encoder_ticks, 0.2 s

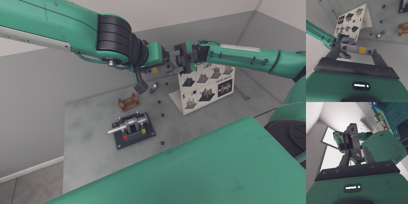R joints 75 72 -85 112 4 71 24, 432 -211 408, -33 93 16, -59 -7 -80, 44. L joints 130 8 -111 117 -100 27 -81, 440 -182 402, 28 -64 -72, 52 73 -45, 96. Torso joints 784. Base. Head -22 54. Camera 123 -30 685, 54 -22 -81, -37 -93 0
2896,2871,1077,3328,2098,2856,2319,44,3531,2139,780,3382,911,2361,1126,96,784,0,0,2048,1798,2662

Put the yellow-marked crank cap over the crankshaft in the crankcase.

2895,2872,1077,3330,2099,2853,2317,44,3532,2140,781,3385,901,2362,1133,86,784,0,0,2048,1797,2662
